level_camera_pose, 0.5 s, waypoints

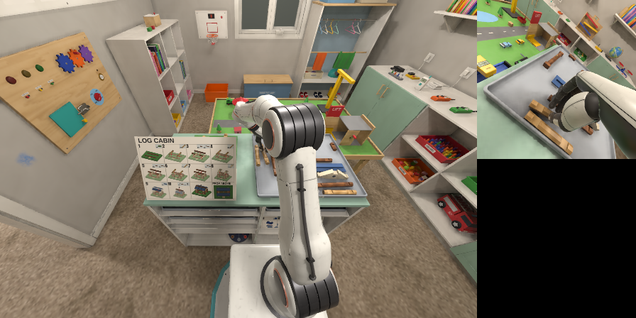R 151 640 657, 0 100 0, 99 0 14, 7, tips 21 52 177, 34 81 178, 9 81 178, -14 57 94, -31 56 84. Base. Head 0 48. Camera 692, 0 74 67, 100 0 0
R538660414500600500599500514007t500500500i500500500m500500500r500500500l500500500 B500500500 E500500

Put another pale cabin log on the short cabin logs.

R537663420500600500599500514008l501500501 E499500
